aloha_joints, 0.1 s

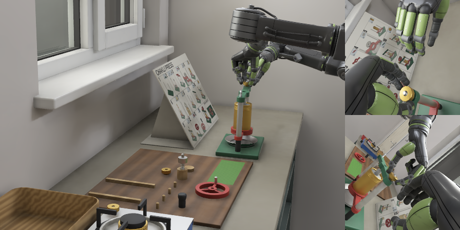R joints 53 31 -32 63 116 -84 -85, 553 -133 207, 11 59 -80, -15 80 58, 30, tips 15 25 124, 21 69 125, 4 70 125, -12 70 122, -28 72 109. L joints 98 21 -99 98 63 -61 61, 522 -26 219, 2 0 -100, -89 45 -2, 27, tips 16 -25 124, 24 -67 125, 7 -67 125, -10 -42 58, -22 -41 52. Torso joints 411. Base. Camera -393 1657 588, 57 -78 -25, -80 -60 2
[1.709, 0.365, -1.729, 1.715, 1.106, -1.057, 1.056, 0.28, 0.016, -0.025, 0.124, 0.024, -0.067, 0.125, 0.007, -0.067, 0.125, -0.010, -0.042, 0.058, -0.022, -0.041, 0.052, 0.924, 0.534, -0.562, 1.106, 2.018, -1.460, -1.486, 0.31, 0.015, 0.025, 0.124, 0.021, 0.069, 0.125, 0.004, 0.070, 0.125, -0.012, 0.070, 0.122, -0.028, 0.072, 0.109, 0.411, 0.000, 0.000, 0.000]

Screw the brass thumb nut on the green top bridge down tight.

[1.731, 0.230, -1.746, 1.677, 1.037, -1.362, 1.545, 0.28, 0.016, -0.026, 0.124, 0.024, -0.067, 0.125, 0.006, -0.067, 0.125, -0.010, -0.042, 0.060, -0.022, -0.040, 0.054, 0.925, 0.534, -0.562, 1.106, 2.019, -1.460, -1.486, 0.32, 0.015, 0.025, 0.124, 0.021, 0.070, 0.125, 0.004, 0.070, 0.125, -0.012, 0.070, 0.122, -0.028, 0.072, 0.109, 0.411, 0.000, 0.000, 0.000]
